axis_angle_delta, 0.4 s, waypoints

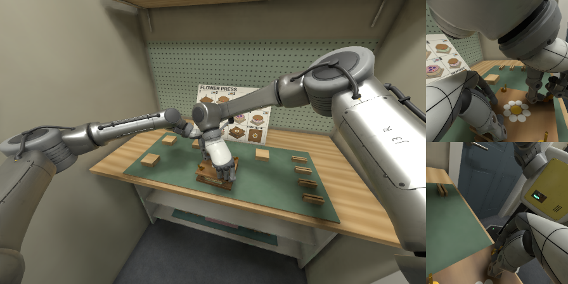R 500 -46 65, 5 -14 -99, -96 -30 0, 3, tips 17 37 122, 19 63 124, 7 49 68, -11 46 60. L 603 -4 69, -36 -37 -86, -42 88 -21, 12, tips 16 -31 122, 18 -71 124, 6 -47 80, -11 -44 72. Base. Head 1 34. Camera 140 2 455, 83 1 -56, 1 -100 0

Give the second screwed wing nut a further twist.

right position: 0.2 -0.1 0.0; rotation: 0.01 0.02 -1.00 2.5; gripper: 0.0; thumb: 0.1 0.5 -0.2; index: 0.1 -0.5 -0.2; middle: 0.0 -0.1 0.2; ring: 0.0 0.0 0.2
left position: -0.2 0.0 -1.1; rotation: -0.43 0.90 0.03 0.7; gripper: 2.1; thumb: -0.2 0.8 0.3; index: 0.0 0.1 -0.1; middle: 0.0 -0.1 0.1; ring: 0.0 0.0 0.0
base: 0.0 0.0 0.0
